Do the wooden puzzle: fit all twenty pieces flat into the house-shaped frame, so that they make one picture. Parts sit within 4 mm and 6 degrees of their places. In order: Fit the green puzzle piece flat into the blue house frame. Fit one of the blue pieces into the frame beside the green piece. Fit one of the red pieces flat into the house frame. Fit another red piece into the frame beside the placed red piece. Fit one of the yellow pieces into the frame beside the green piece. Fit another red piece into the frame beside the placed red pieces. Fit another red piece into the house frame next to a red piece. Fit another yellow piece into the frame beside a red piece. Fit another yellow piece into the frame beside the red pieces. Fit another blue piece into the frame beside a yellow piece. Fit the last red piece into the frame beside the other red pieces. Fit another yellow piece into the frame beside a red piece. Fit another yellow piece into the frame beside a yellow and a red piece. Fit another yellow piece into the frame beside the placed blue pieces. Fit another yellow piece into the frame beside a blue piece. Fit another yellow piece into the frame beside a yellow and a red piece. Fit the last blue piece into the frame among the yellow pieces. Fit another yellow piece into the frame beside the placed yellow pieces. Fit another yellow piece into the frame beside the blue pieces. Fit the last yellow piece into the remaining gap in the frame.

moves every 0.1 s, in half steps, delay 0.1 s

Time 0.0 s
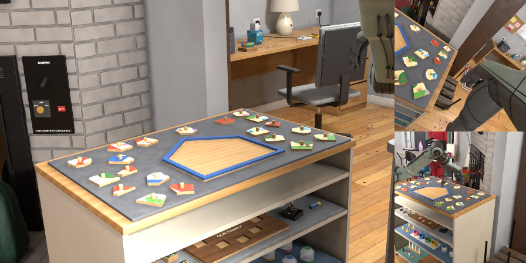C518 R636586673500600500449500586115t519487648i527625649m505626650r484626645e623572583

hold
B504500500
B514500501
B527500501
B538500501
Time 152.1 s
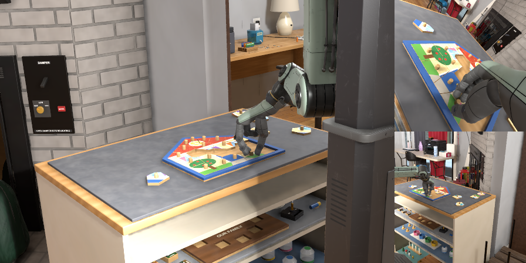C518 R538639638500600500410500543015t519540649i531573650m509574650r487548579e568573544

R500476500
R500472509t500498500i500502500m500502500
R500478524500504500500
R501484546500508500500
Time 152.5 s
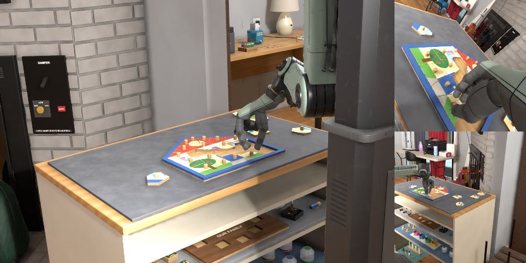C518 R538634638500600500410500543015t519539649i531573650m509574650r487548579e568573544

R501488565500512500500
R502492582500516500500
R502494593500518500500
R501496596500518500500
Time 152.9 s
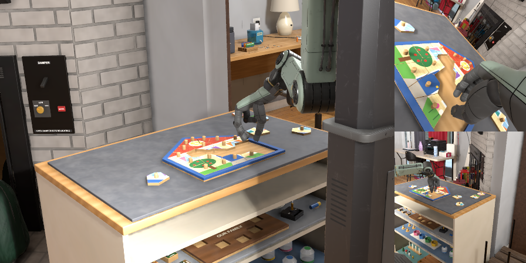C518 R538631652500600500414500551018t519538649i531575650m509575650r487548579e568573555

R500498598500518500500
R502500598502518499500
R502500598502518499500
R501500596502518499500
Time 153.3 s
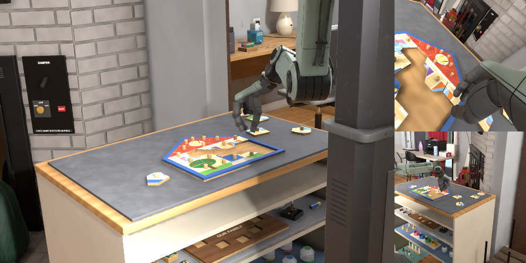C518 R538631674500600499422501563018t519538649i531575650m509575650r487548579e567570573

R502498598502518499500
R502500598503518501500
R500500598503518501500
R500500594502518499500
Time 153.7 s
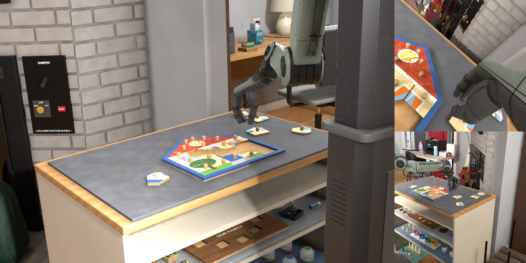C518 R538631695500600499431501573018t519538649i531575650m509575650r487548579e566564592

R502498589504518498500
R502498582504516498500
R500500570502514499500
R501500561502512499500
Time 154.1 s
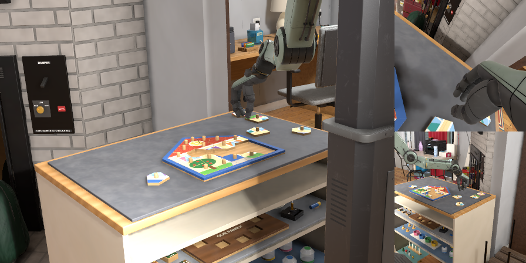C518 R538631715500600499441501581018t519538649i531575650m509575650r487548579e564553611

R502500549502510499500
R501500541502508499500
R500500529
R500498515502502499500
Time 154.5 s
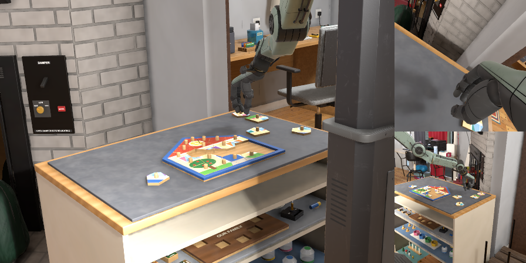C518 R538631727500600499448501585018t519538649i531575650m509575650r487548579e563540625

hold
hold
hold
hold
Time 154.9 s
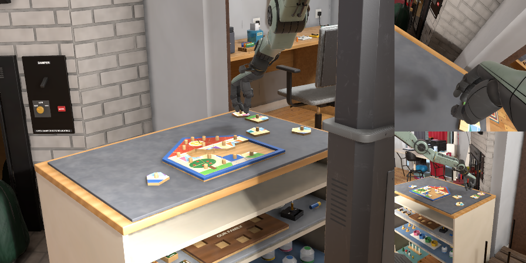C518 R538631729500600500449501586018t519538649i531575650m509575650r487548579e563537628

hold
hold
Re500514491
Re501524488
Re501528487
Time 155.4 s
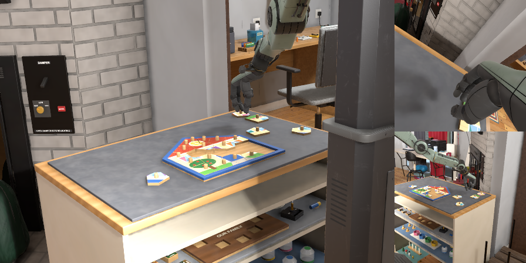C518 R538631729500600500449500586018t519538649i531575650m509575650r487548579e563538627

R500498500e501528488
Re501532487
Re501534488
Re501536488
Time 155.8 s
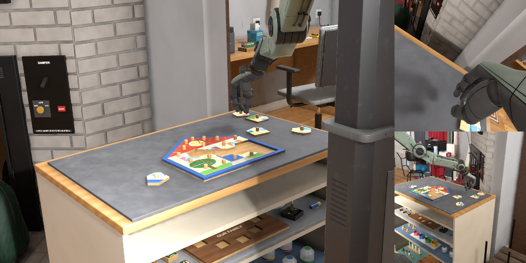C518 R538631729500600500449500586018t519538649i531575650m509575650r487548579e563544625

R500498500e501540488
Re501540488
Re502542490
Re500542491
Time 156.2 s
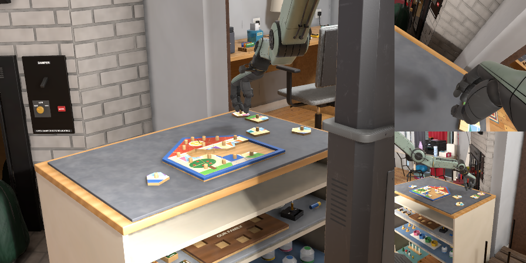C518 R538630729500600500449500586018t519538649i531575650m509575650r487548579e563553622

Re501544493
Re502544495
Re500544496
Re501544497
